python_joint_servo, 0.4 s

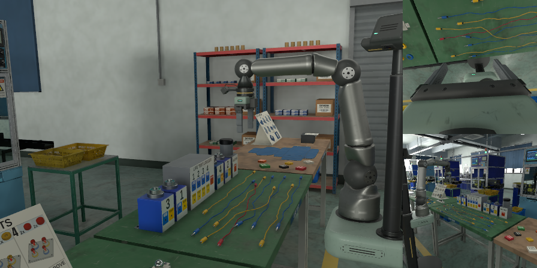R joints -42 4 -27 88 2 88 15, 447 125 398, 0 0 -100, 0 -100 0, 110. Torso joints 519. Base. Camera -25 1441 587, 45 -88 -15, -89 -45 -3
arm.servo_j([-0.732, 0.078, -0.467, 1.536, 0.033, 1.536, 0.265])
arm.gripper.move(0.110)
torso.move(0.519)
base.move(0.000, 0.000, 0.000)

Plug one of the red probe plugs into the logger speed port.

arm.servo_j([-0.732, 0.078, -0.467, 1.536, 0.035, 1.536, 0.265])
base.move(0.000, -0.002, 0.054)
